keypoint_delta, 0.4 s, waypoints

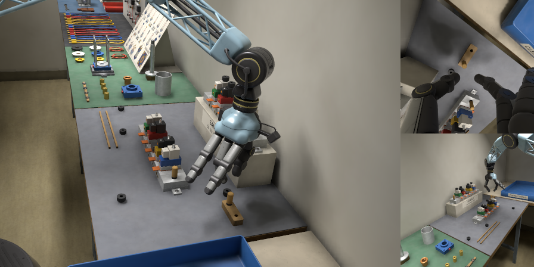R 127 564 857, -7 100 -6, -66 -9 -75, 32, tips 0 -29 176, 30 124 157, 0 26 178, -30 122 159. Camera 681, 4 47 88, 100 -9 0

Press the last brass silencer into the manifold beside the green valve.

R506504496505501505500500497t500500501i500500500m500500500r500503497
